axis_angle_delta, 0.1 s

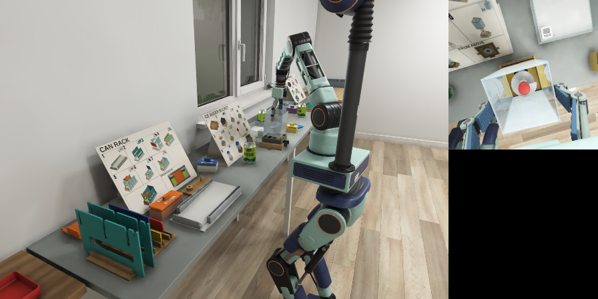R 473 -388 189, 8 -4 -100, 17 -98 6, 110. Base. Camera -343 1124 620, 59 -73 -35, -78 -63 -2

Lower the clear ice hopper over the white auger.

position: 0.0 0.0 -0.7; rotation: -0.95 -0.24 0.21 0.1; gripper: 10.0
base: 0.0 0.0 0.0
